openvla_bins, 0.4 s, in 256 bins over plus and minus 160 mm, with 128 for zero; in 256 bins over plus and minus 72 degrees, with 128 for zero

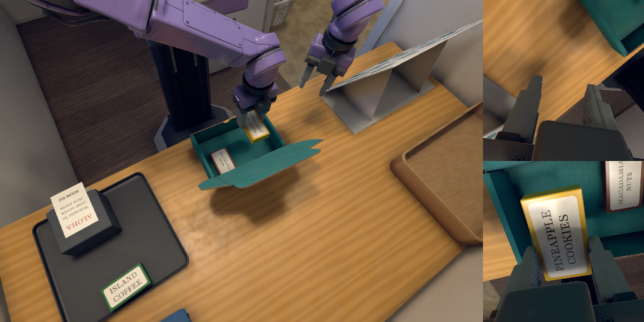R 25 -115 692, -8 43 90, -88 39 -27, 50. L 186 -195 665, -15 46 88, -91 -40 6, 44. Base. Camera 713, 7 -42 -90

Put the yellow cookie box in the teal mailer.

133 139 139 128 128 128 131 128 128 128 128 128 128 119 128 128 128
